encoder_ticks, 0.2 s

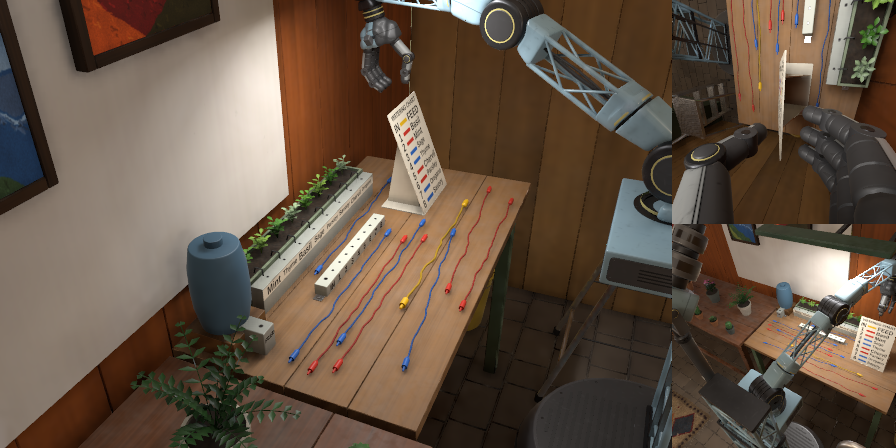R joints 17 56 -1 34 -5 107 -19, 833 -268 1170, -32 -1 -95, 95 1 -32, 44, tips 0 -35 176, 30 33 178, 0 33 178, -30 33 178. Torso joints 510. Base. Camera 168 1403 1750, 40 -76 -51, -90 -44 -3
2239,2688,2033,2434,1991,3269,1833,44,0,-35,176,30,33,178,0,33,178,-30,33,178,510,0,0,2048

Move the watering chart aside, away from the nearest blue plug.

2240,2669,2033,2486,1992,3233,1838,45,0,-35,176,30,33,178,0,32,178,-30,33,178,510,0,0,2048
